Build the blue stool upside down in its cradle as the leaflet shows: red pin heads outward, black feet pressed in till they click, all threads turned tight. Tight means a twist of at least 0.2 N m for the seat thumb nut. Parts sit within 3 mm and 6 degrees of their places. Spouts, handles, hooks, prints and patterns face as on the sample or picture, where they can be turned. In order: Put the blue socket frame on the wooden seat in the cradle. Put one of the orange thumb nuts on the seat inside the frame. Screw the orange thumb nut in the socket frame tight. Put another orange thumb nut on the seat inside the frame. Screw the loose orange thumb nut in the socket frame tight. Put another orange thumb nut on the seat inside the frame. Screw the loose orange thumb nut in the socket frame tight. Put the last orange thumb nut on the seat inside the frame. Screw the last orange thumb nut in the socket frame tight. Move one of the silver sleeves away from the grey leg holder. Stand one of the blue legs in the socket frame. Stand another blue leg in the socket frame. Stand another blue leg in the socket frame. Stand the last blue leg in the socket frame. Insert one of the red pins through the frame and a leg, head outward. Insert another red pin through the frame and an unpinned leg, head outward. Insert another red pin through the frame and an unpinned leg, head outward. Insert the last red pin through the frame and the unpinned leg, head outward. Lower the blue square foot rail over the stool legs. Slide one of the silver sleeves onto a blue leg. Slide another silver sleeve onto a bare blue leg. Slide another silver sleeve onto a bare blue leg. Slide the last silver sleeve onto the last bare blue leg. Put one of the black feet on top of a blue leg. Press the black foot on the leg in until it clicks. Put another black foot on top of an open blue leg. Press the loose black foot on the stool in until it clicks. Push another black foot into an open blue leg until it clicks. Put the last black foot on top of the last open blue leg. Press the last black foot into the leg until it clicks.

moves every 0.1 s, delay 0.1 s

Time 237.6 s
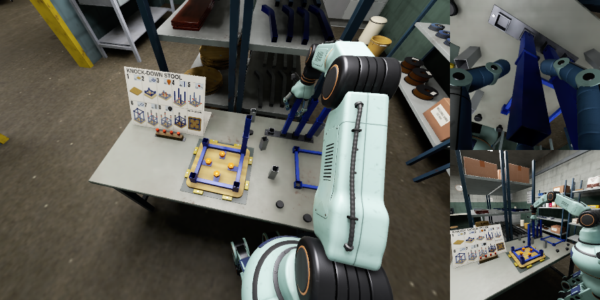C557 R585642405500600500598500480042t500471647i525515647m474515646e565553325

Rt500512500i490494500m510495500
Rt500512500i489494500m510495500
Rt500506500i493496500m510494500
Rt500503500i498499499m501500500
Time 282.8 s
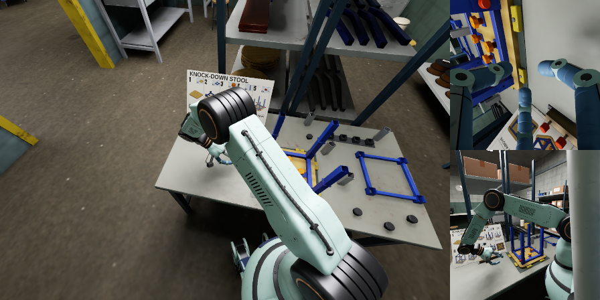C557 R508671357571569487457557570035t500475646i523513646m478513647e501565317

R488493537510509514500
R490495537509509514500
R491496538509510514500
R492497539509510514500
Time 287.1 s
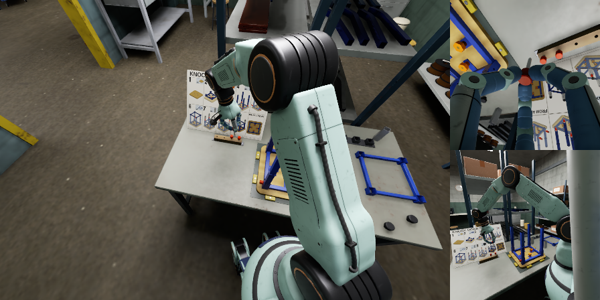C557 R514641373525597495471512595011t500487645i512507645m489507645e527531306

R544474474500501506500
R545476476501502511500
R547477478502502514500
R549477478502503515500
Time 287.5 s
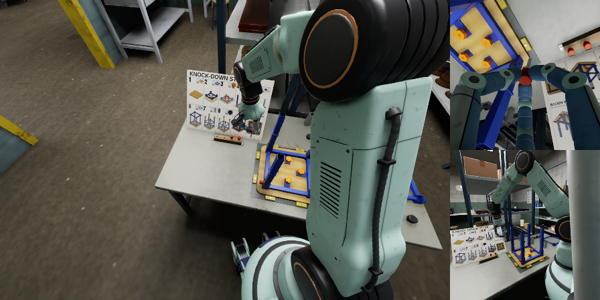C557 R533630362512599497471507596011t500487645i512507645m489507645e541517291

R549478479502503514500
R549480480502502514500
R549482480501502515500
R551484480501502515500
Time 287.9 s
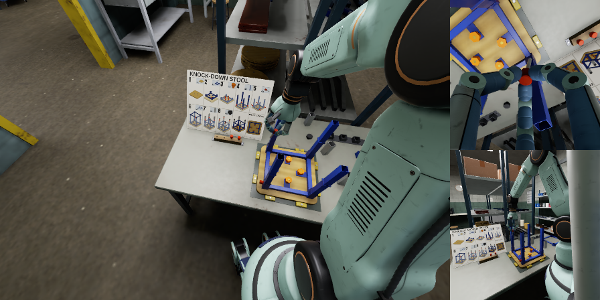C557 R553621352489599500474497597011t500487645i512507645m489507645e551511279

R553486480502502514500
R552489480502501514500
R552491480501501515500
R552495480501502515500m524485483
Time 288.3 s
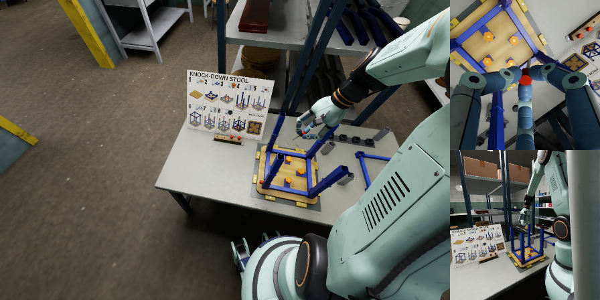C557 R575615343467594504478489597011t500487645i512507645m489507645e560511278

R554499479501502514500
R553504477501502514500
R551511476501502515500
R548519476501501515500
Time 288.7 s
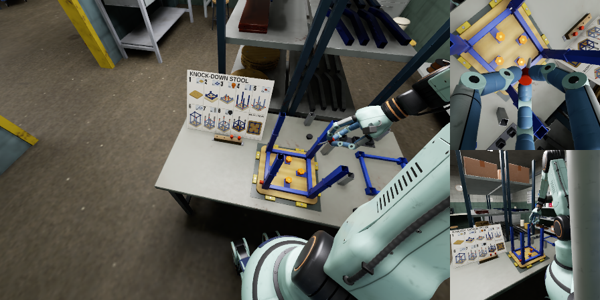C557 R598615333447584507485482597011t500487645i512507645m488506645e578517283

R543527477501501514500
R538535477501502515500
R530542479501502515500
R522548481501501514500
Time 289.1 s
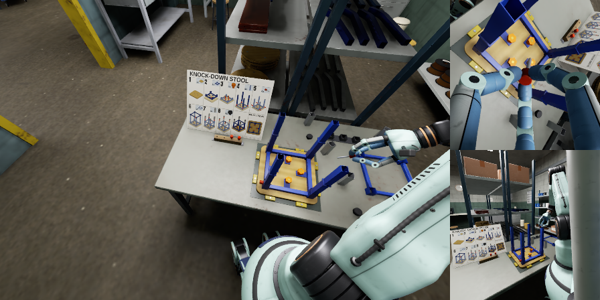C557 R615627323429569510492478597011t500487645i512507645m488506645e602532287

R515552482501501514500
R508554484500501514500
R503555486500501514500
R499556487501502515500
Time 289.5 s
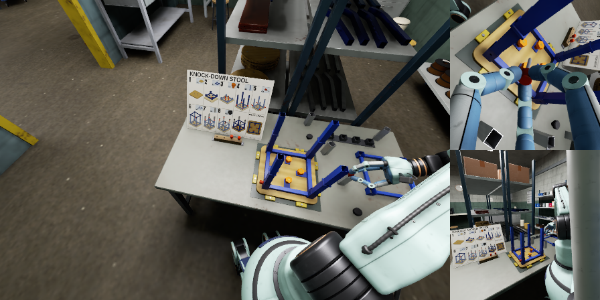C557 R620649316415552512498476597011t500487645i512507645m488506645e621556289

R496555489501502514500
R492554490500501514500
R492545492500500512500
R493534495500501509500
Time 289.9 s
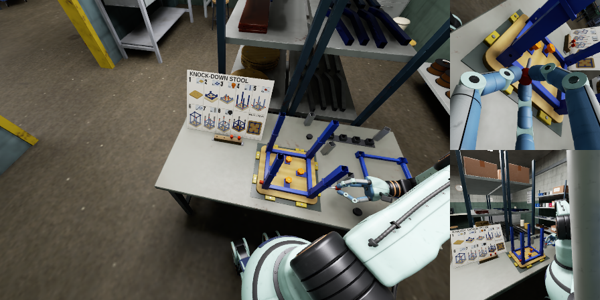C557 R618672311406531513506476597011t500487645i512507645m488506645e631584290

R495521497500501505500
hold
hold
R500500500
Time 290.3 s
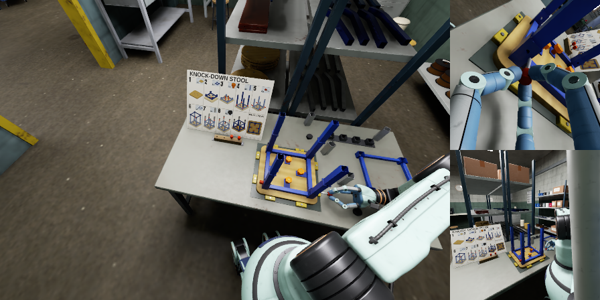C557 R616679310404525514508476597011t500487645i512507645m488506645e632591289

hold
R498501498501500502500
R494503495501501505500
R490504495501502505500
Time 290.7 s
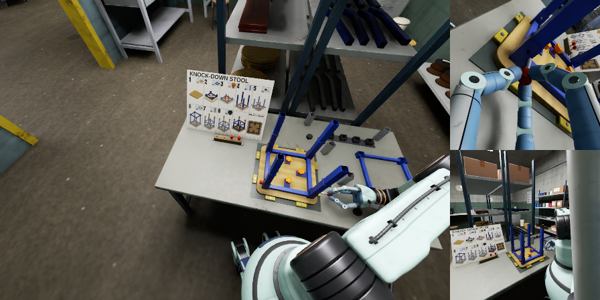C557 R616680309404523515509475596011t500487645i512507645m488506645e632592289

R489502498
R492500500
R495500501
hold
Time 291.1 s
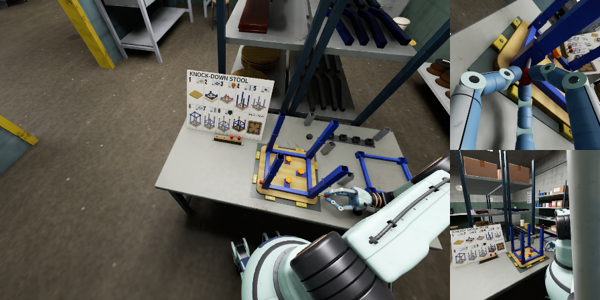C557 R612681308403520516511475596011t500487645i512506645m488506645e632592289

hold
hold
R491500502
R483500504
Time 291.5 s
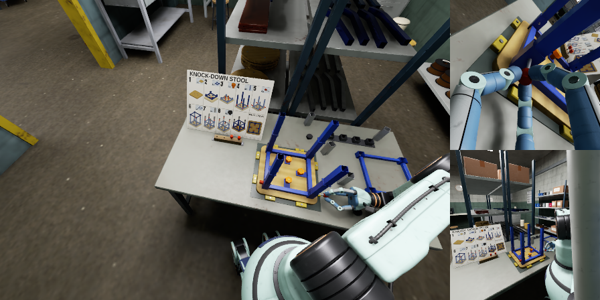C557 R611681309403519516511475596011t500487645i512506645m488506645e631592290

R482500504
R485500503
R487500503
R488500502
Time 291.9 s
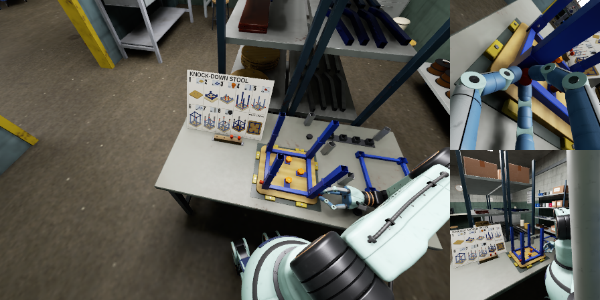C557 R604681310403520516511475596011t500487645i512506645m488506645e630590292

R491500501
R495500501
hold
Rt500520488i475488482
hold
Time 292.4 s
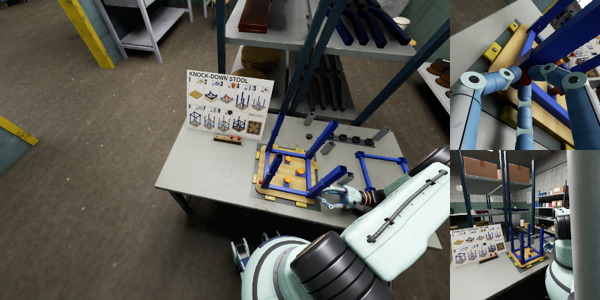C557 R603681310403520516511475596010t500487645i512506645m488506645e629589293

R495500501
R494500501
Ri474487482m526485482
R494500502
Rt500521487i474487481m526485481
hold
R495500501t500516491i480490487m521488487
R497500501t500506497i493496496m508496496
R499500500t500499500i501500500m499500500
R500500500t500497500i502502500m498501500
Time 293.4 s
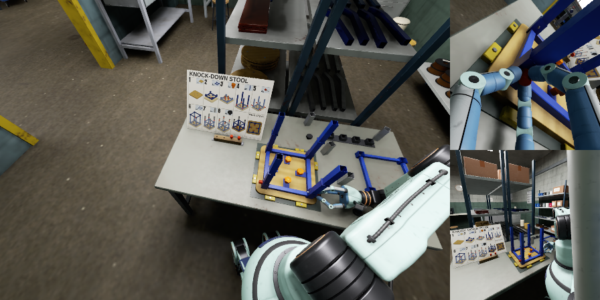C557 R603681310403520516511475596012t500486645i512507645m487506646e629589293

R501500500t500495500i504502500m496502500
R511500498t500489501i509505501m491506500
R522496496501500498500i508505501
R526481502502501492500t500494501i506504501m494504501
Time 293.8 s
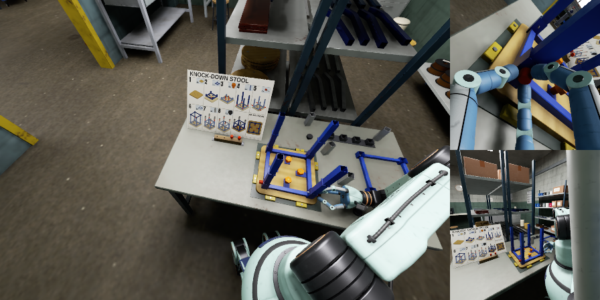C557 R607680310403520516511474596027t500478646i518510645m481510646e631590291

R523463509502502487500m498502501
R515452515502502485500
R508449519502502484500
R502449521501501484500
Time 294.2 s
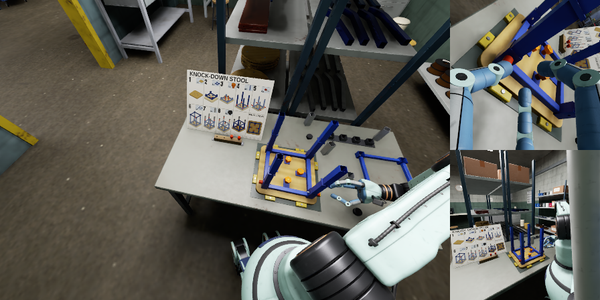C557 R615665314409538520508470595035t500474646i522513646m477513647e625565290

R499448522501501484500
R495449523502501484500
R491451524502501484500
R487452526501501484500
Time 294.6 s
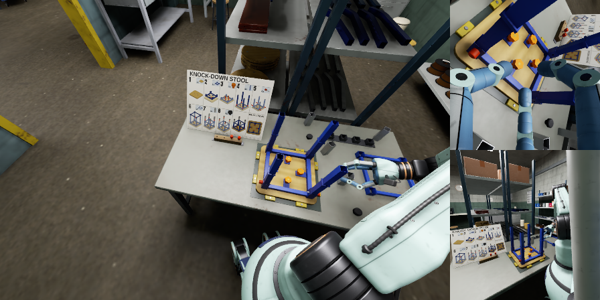C557 R614643324422558522502466594035t500474646i522513646m477513647e607539289

R484453527501501484500
R480457528501500485500
R475459529501500484500
R471463529501500484500
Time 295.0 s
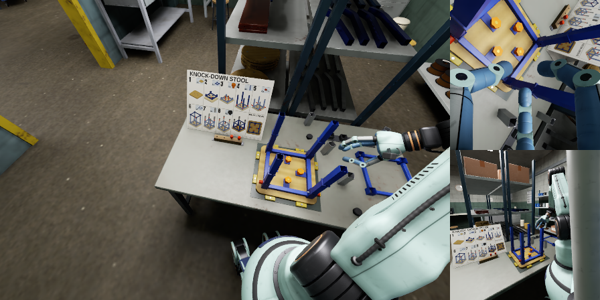C557 R607624336439575524494466594035t500474646i522513646m477513647e585521285

R467466530501500484500
R462473529500500484500
R459478530500500484500
R456484529500499484500
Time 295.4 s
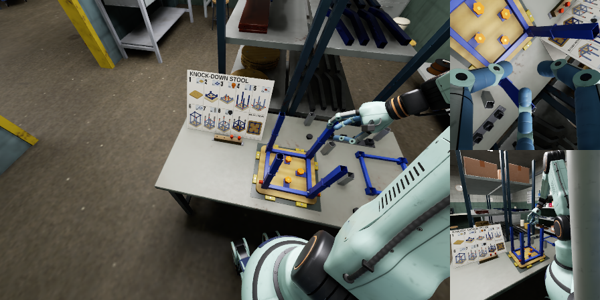C557 R592611349459588524486468594035t500474646i522513646m477513647e564512279

R453489529499499484500
R451494528499499484500
R451498527500500484500
R451503526499500484500
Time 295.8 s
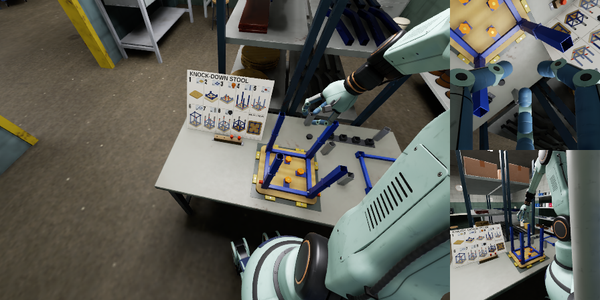C557 R573607362482596523477474594035t500474646i522513646m477513647e553509275

R451508525499499484500
R451513525498499484500
R452517523498499485500
R453521522499500487500
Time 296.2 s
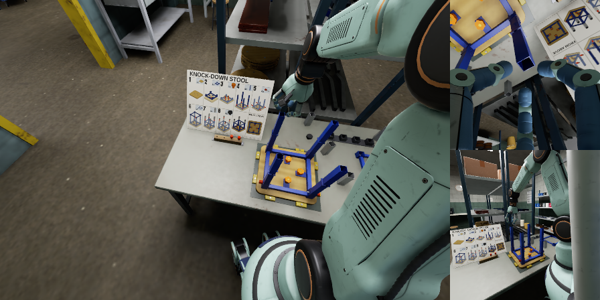C557 R552611373506598520471482594035t500474646i522513646m478513647e546513284

R455524521499500490500
R458529520
R460533519500500499500
R463536517
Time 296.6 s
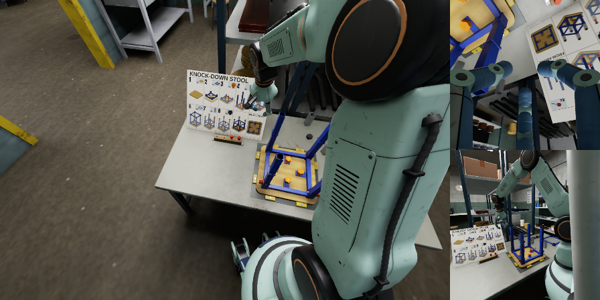C557 R533622382518597519469488594035t500474646i522513646m478513647e537522298

R466538515
R470542514
R472546512
R476547511
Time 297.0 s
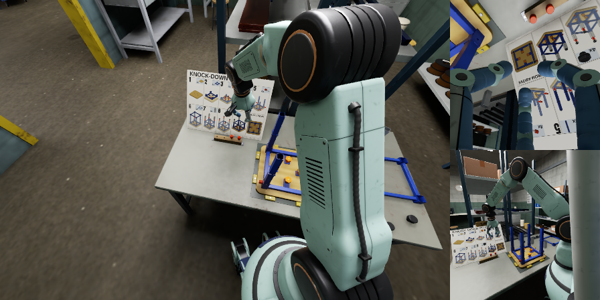C557 R519640389518597518469488594035t500474646i522513646m478513647e529534309

R480549509
R485549507
R490547505
R494538504
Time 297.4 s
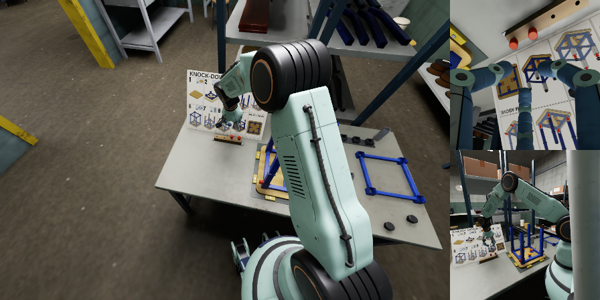C557 R511661393518597518469488594035t500474646i522513646m478513647e523548319

R496527502
R498513501
hold
hold
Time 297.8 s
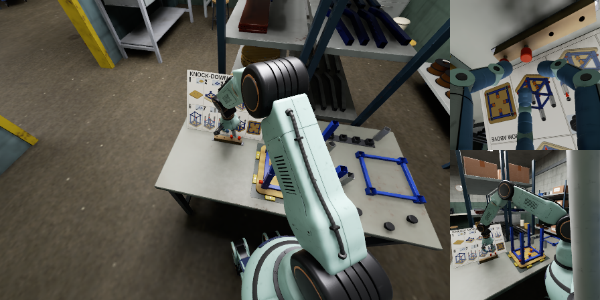C557 R509671394517597519469487594035t500474646i522513646m478513647e522553321

hold
hold
R498510499500500499500
R497520498
R498523499
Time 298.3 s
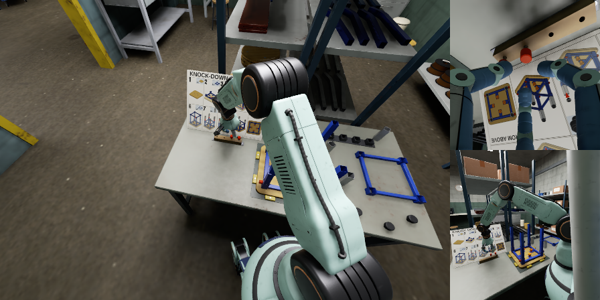C557 R509674393518597519469487594035t500474646i522513646m478513647e520555323

R499518500
R500511500
hold
hold
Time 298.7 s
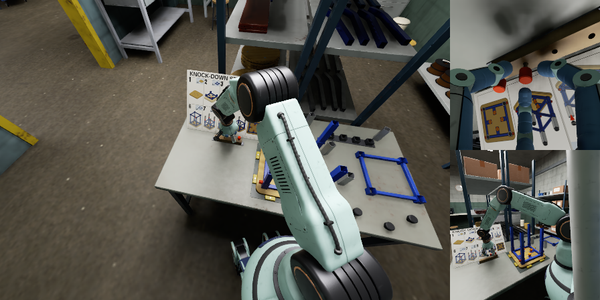C557 R508680393518597519468487594035t500474646i522513646m478513647e520559324

hold
Rt500511501i491495501m511494500
hold
Rt500510500i490494500
Rt500510496i488493494m512493494
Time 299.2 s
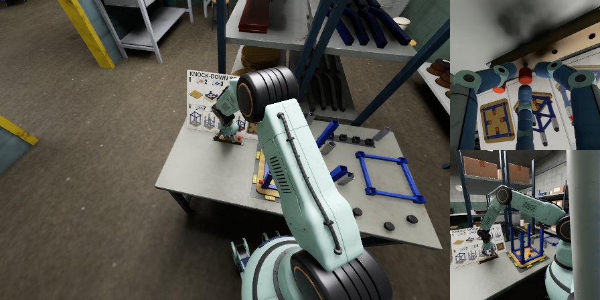C557 R508680393518597519468487594018t500484647i516509647m486509647e520559324

Rt500502499i498499499m502499499
Rt500506498i494496497m506496497
Rt500509496i489493494m511494494
Rt500514493i483490490m516491490
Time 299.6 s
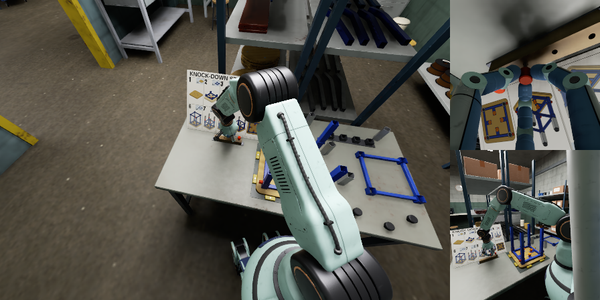C557 R508680393518597519468487594013t500486647i513508647m488507646e520559324

R500494500t500512494i485491491m514492492
R500483500t500511495i486492492m513493493
R500469500501500501500m512493493
R501456499502501503500
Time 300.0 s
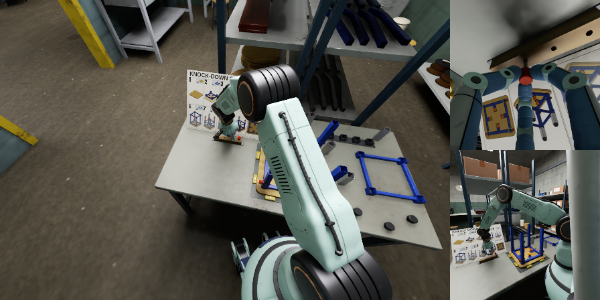C557 R508675393518597519468487594012t500487646i513508646m489507646e521554322

R504450496502501506500t500510495i487492493
R507447493503502508500m512493494
R512448489503502509500t500509495i488492493m511494494
R516451486503502510500
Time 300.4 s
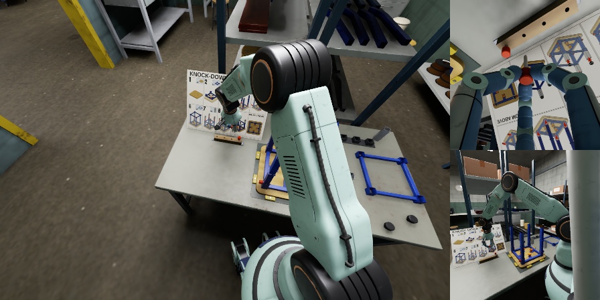C557 R510653391509597523472480594012t500487646i513508646m489507646e528536311

R521453483503502510500t500509496i488492494
R525456481503502510500
R529459479502502510500t500510495i486492492m512493493
R532462479502502510500
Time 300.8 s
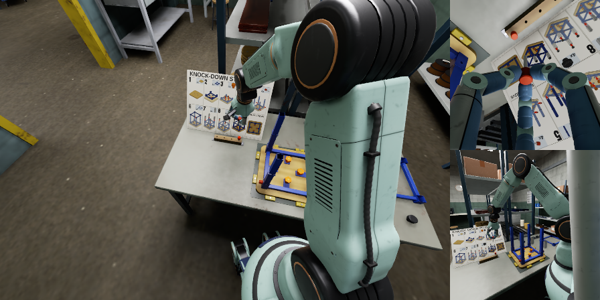C557 R519633383495596528478471593012t500487647i513508647m489507646e539520295

R535466479502502510500i488492493m511494494
R539468480502501510500
R541470481502501510500
R543473483502502510500
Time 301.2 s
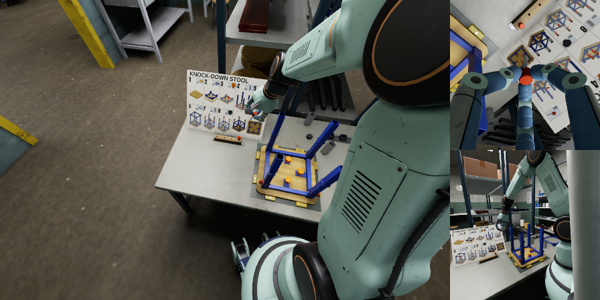C557 R535618374481593532485465592012t500487646i513508647m489507646e547511280

R545475484502502510500
R546477486502501511500
R548479488502501511500
R550481489501501510500
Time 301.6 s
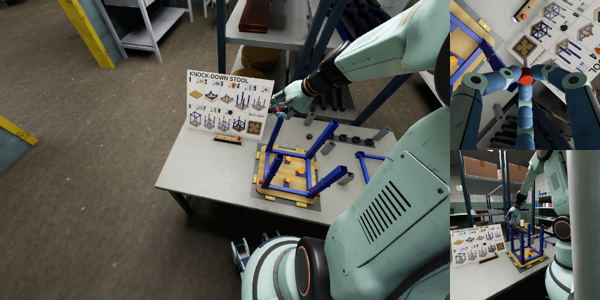C557 R554607367467587536494460591012t500487646i513508647m489507646e552509274

R551483491501501510500
R551485492501501510500
R552489494501501510500
R554491495502501510500
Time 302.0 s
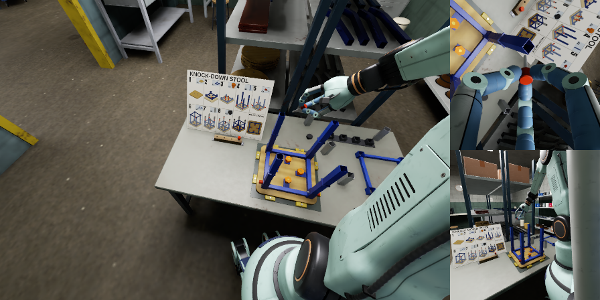C557 R576600363454580538501458591012t500487646i513508647m489507646e561511277

R554495495501501510500t500509496m510495495
R554499495501501510500
R553505497501501511500
R552511498501501511500
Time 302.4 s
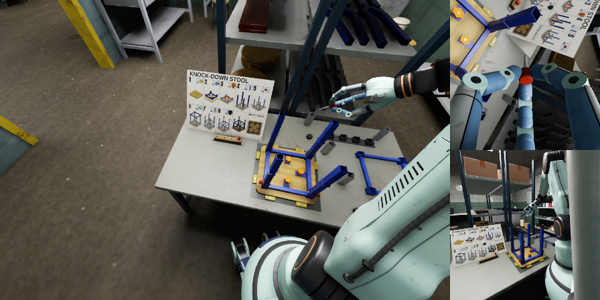C557 R600598360443571540509457590012t500487647i513508647m489507646e579518285

R550519498501501510500i489493494
R547528499501501510500
R539535500500501510500t500509496
R534543500500500511500
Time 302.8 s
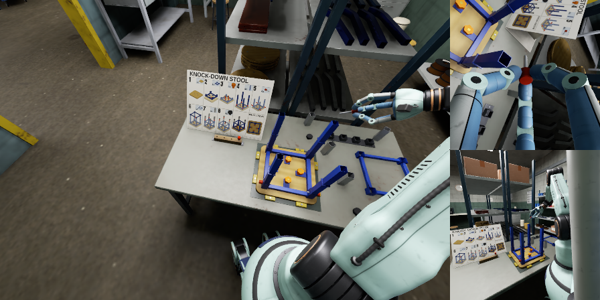C557 R620607359432561541517458589012t500487647i513508647m489507646e600534292

R526547500501500511500
R519551500501501510500t500508496m509496496
R512553500500501510500
R508555500500500510500i490493494
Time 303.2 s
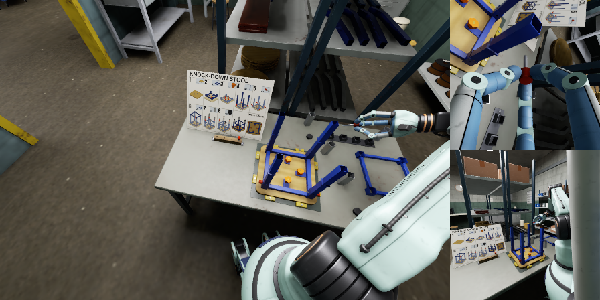C557 R630627359423549541524461589012t500487647i513508647m488507646e615556297

R504555500500500511500
R500555500500500511500
R497555500500500510500
R495555500500499510500
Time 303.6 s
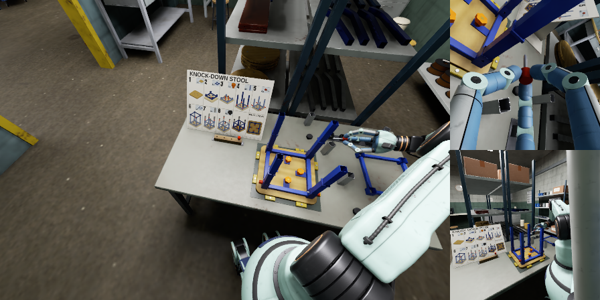C557 R632651359416536541529466589012t500487647i513508647m489507646e624581299

R493553500500499510500
R492551500499499510500
R493543500499500509500
R494533500500500506500
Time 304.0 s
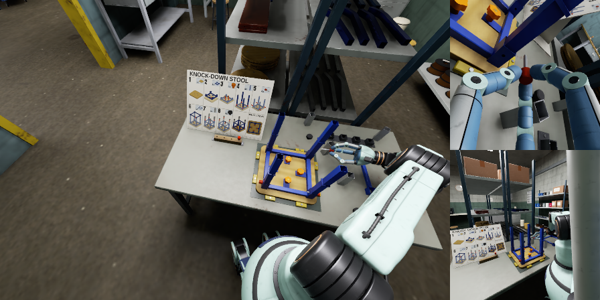C557 R628673359411523538532472591012t500487647i513508647m489507646e625610299

R496519500500500503500
R498508500
hold
hold
